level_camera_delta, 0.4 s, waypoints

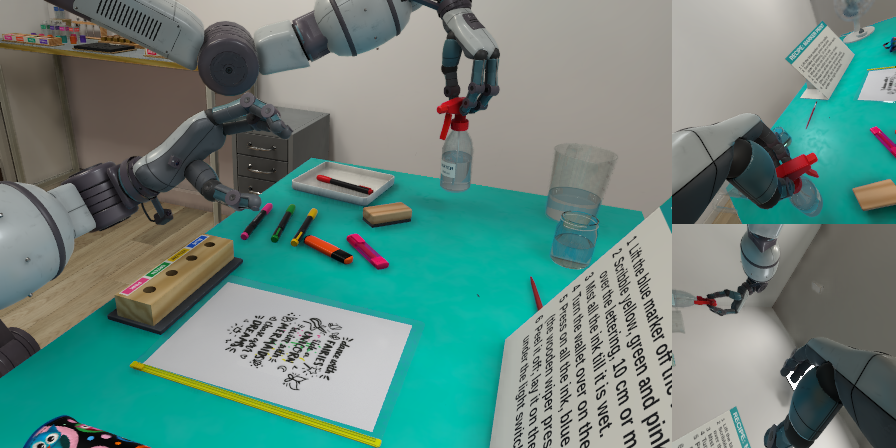R -89 235 681, 89 6 -46, 29 -83 47, 84, tips 21 5 153, 34 110 154, 9 110 154. L 252 213 1023, -1 100 2, -60 -2 80, 16, tips 21 -39 153, 34 -75 154, 10 -75 154. Base. Camera 450, 2 43 90, 100 -4 0

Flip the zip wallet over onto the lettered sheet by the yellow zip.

R500500499500500500501t500500500m500500500 L512535518496503503485t504467487i497515494m498518491 B500500500
